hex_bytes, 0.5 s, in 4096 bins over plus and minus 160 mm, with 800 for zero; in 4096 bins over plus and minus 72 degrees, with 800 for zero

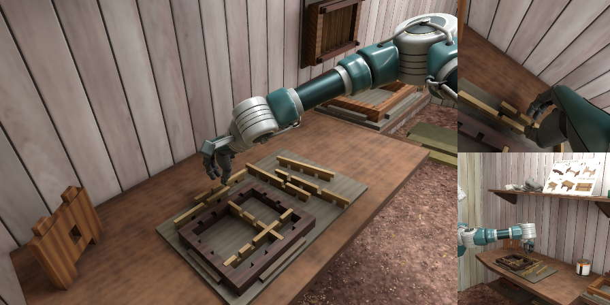R -64 458 592, -5 100 5, -64 -7 76, 16, tips 15 32 125, 24 62 125, 7 63 125, -10 40 66, -22 39 59. Base. Camera 544, -5 55 83, 100 9 0

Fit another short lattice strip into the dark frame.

7CB9048C87FD801808D5A800800800800800800800800800800800800800800800800800800
